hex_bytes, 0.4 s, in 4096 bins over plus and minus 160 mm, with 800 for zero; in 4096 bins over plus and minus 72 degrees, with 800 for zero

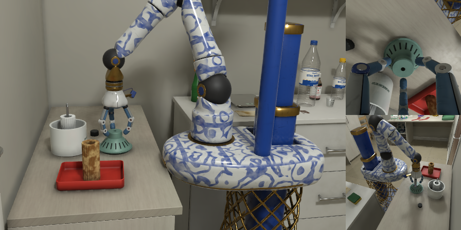R -192 457 1294, 0 100 1, 36 0 -93, 60, tips 0 -38 146, 32 19 147, -33 19 146. Camera 1310, 1 29 96, 100 -3 0

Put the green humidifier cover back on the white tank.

7FF7FE880800800800900800800800800800800800800800
